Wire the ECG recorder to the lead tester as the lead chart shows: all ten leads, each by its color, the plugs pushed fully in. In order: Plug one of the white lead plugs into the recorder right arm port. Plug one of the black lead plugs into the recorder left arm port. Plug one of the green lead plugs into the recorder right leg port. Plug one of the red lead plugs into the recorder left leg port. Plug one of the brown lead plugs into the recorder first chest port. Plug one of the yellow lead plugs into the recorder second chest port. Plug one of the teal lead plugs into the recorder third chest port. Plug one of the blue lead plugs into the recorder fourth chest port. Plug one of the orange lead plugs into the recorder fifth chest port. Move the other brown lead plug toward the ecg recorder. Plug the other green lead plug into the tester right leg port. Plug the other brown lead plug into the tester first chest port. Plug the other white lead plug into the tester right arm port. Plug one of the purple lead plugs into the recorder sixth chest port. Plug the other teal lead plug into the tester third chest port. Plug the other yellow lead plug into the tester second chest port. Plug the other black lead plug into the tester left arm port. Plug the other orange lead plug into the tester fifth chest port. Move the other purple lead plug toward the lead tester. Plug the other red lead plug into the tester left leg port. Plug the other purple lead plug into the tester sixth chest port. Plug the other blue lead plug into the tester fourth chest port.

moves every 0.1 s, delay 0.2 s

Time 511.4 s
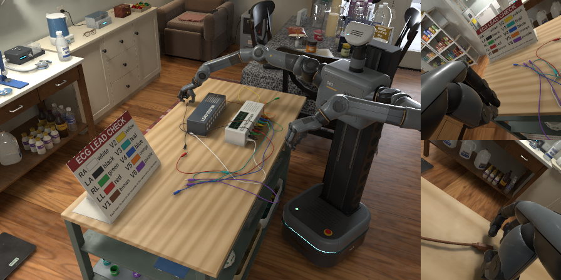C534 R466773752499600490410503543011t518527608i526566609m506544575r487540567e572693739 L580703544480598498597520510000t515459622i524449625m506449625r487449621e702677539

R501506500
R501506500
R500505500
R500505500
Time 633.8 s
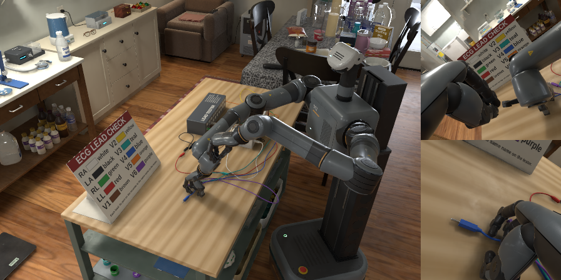C534 R485777552509598483431518570012t517527607i526566609m506544575r487541567e549701611 L508703525480598506593521469000t515458622i524448625m506449625r487449621e616681469

R524501494500494499500
R524500495500494499500
R522500497500494500500
R520501498500495500500
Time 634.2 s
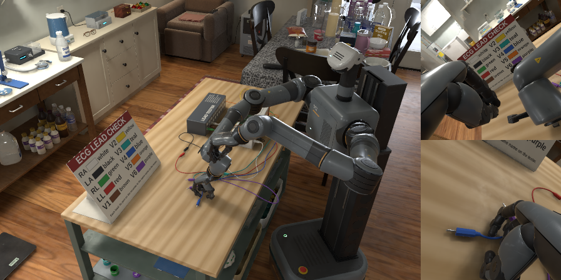C534 R496777549511598485425519564012t517527607i526566609m506544575r487541567e548697615 L508703525480598506593521469000t515458622i524448625m506449625r487449621e616681469

R518501499500496499500i500499499
R515500500500497499500
R508500500
hold
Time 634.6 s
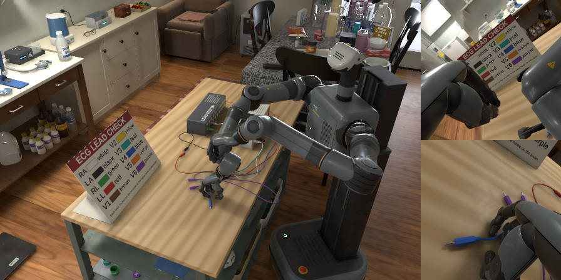C534 R504777548512598485421519558012t517527607i526566609m506544575r487541567e546694619 L508703525480598506593521469000t515458622i524448625m506449625r487449621e616681469

R500500500
hold
hold
hold
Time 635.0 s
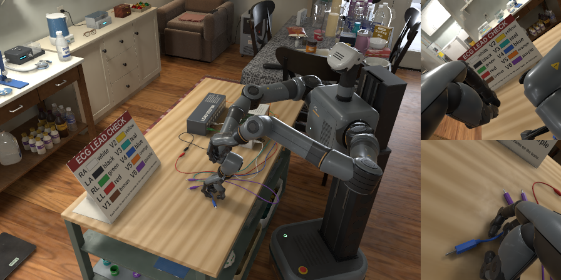C534 R505777548513598486421519558011t517527607i526565608m506544575r487541567e546694619 L508703525480598506593520469000t515458622i524448625m506449625r487449621e616681469

R497498500i500500501
R495495501
R494492501
R495490501
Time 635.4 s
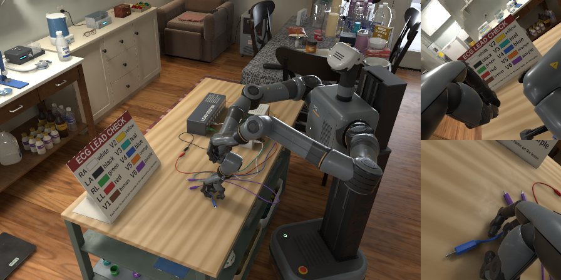C534 R505777548513598486421519558011t517527607i526565609m506544575r487541567e546694619 L508703525480598506593520469000t515458622i524448625m506449625r487449621e616681469

R497488504
R497486508499503501500
R490484513498513503500
R481482518497524506500
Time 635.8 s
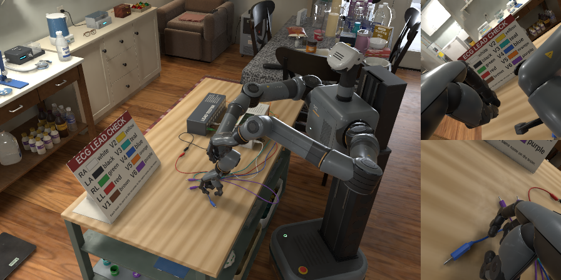C534 R503772549513598485421519558011t517527607i526565609m506544575r487541567e546692621 L508703525480598506593520469000t515458622i524448625m506449625r487449621e616681469

R477484519497529507500
R477487519497530508500
R477491519498530509500
R477496519500529509500
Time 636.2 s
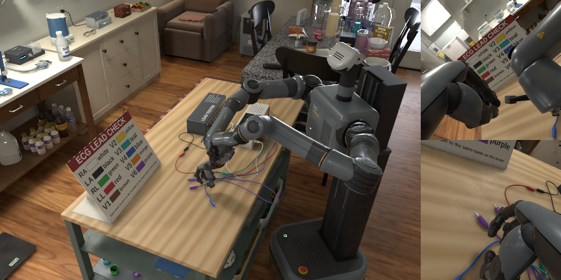C534 R494765557497598479445516582011t517527607i526565609m506544575r487541567e545689623 L508703525480598506593520469000t515458622i524448625m506449625r487449621e616681469

R478505517501529508500
R481514515501527507500
R488520510501521506500
R494521504501514505500
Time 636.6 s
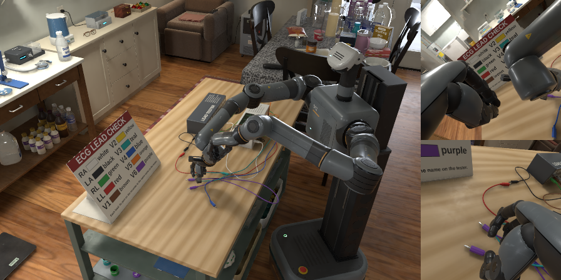C534 R484765565477596484484512598011t517527607i526565609m506544575r487541567e547692618 L508703525480598506593520469000t515458622i524448625m506449625r487449621e616681469

R498513501501507503500
hold
hold
hold
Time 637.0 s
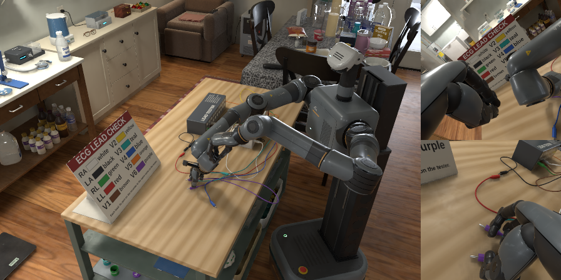C534 R481771567469595490501511599011t517527607i526565609m506544575r487541567e550700610 L508703525480598506593520469000t515458622i524448625m506449625r487449621e616681469

hold
hold
R502500508
R503500517
R503499521
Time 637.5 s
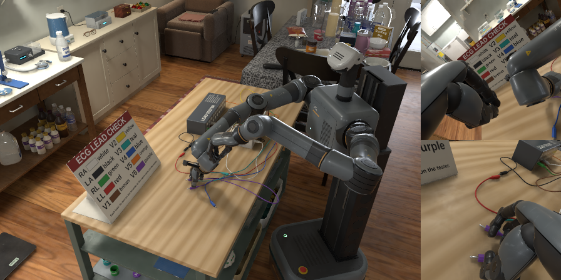C534 R481771567469594490501511599011t517527607i526565609m506544575r487541567e550700610 L508703525480598506593520469000t515458622i524448625m506449625r487449621e616681469

R504499518
R503500510
R501500503
hold
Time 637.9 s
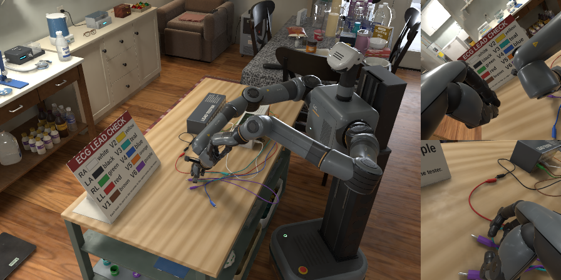C534 R482771574469594490501511599011t517527607i526565609m506544575r487541567e546696620 L508703525480598506593520468000t515458622i524448625m506449625r487449621e616681469

hold
R501485497
R502472492
R505478477500498500500
